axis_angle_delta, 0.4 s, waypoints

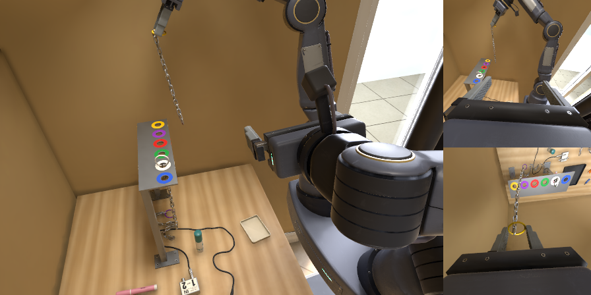R 425 -500 1397, 50 -6 -87, 13 99 1, 38. L 315 15 1381, -17 -93 -33, -98 14 12, 110. Base. Camera 525 344 1645, -23 -75 -63, -95 32 -4

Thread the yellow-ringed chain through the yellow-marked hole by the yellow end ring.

right position: 3.1 -0.2 0.9; rotation: -0.04 -0.07 1.00 8.0; gripper: 0.0
left position: 0.0 0.0 0.0; rotation: -0.05 -0.66 -0.75 0.1
base: 0.0 0.0 0.0
